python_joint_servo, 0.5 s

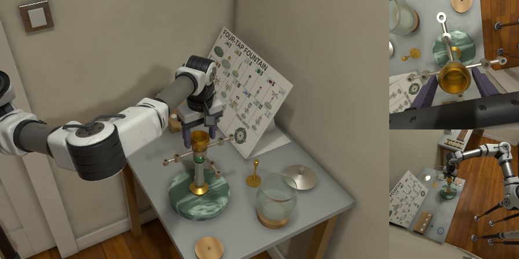R joints 71 107 -94 105 -75 83 125, 706 -153 251, 0 -1 -100, -100 5 0, 67. Torso joints 669. Base. Camera 251 -873 1063, 38 63 -67, 85 -52 0
arm.servo_j([1.240, 1.868, -1.633, 1.833, -1.302, 1.440, 2.181])
arm.gripper.move(0.067)
torso.move(0.669)
base.move(0.000, 0.000, 0.000)

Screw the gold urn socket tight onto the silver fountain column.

arm.servo_j([1.246, 1.778, -1.562, 1.836, -1.373, 1.524, 1.064])
